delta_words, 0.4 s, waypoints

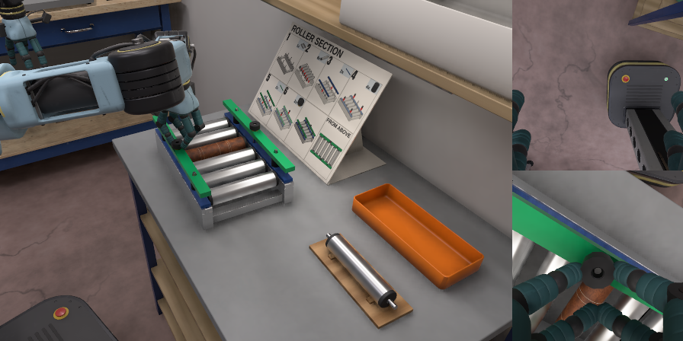R -171 559 889, 0 100 0, -86 0 51, 19, tips 18 -17 130, 19 18 130, -19 5 126, -19 -5 126. L -618 490 1151, 0 100 0, 71 0 -70, 112, tips 19 66 131, 19 -66 131, -19 -66 131, -19 66 131. Base. Camera 1482, 0 59 81, 100 0 0

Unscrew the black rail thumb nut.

R left 20 up 1 near 1 ccw 66 close 15t500517493i500473487m500485492r500515492 L right 0 tipaway 0 B500500500
